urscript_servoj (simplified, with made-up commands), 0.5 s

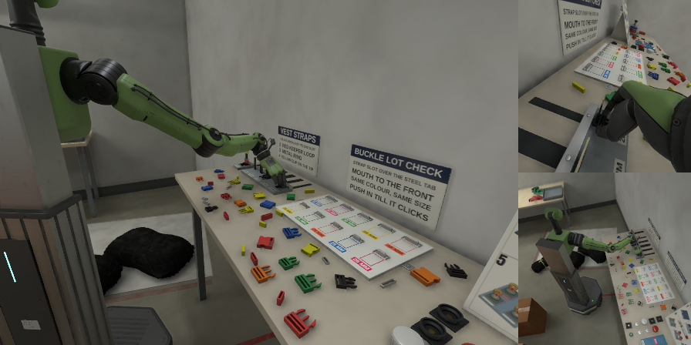R joints 28 46 46 -90 129, 392 -692 29, 18 -28 -94, -87 -49 -2, 12, tips 15 29 124, 15 65 124, 6 45 62, -10 43 56. Torso joints 705. Base. Camera -666 -625 439, 95 3 -32, 3 -100 1
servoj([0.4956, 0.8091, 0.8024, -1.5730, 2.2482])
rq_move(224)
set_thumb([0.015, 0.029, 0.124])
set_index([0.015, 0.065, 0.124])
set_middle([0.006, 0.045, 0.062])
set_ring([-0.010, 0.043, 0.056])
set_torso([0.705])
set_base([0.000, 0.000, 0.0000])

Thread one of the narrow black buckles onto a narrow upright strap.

servoj([0.4949, 0.8112, 0.8093, -1.5796, 2.2477])
rq_move(213)
set_thumb([0.015, 0.025, 0.124])
set_index([0.015, 0.069, 0.125])
set_middle([0.006, 0.046, 0.062])
set_base([0.000, 0.000, 0.0002])
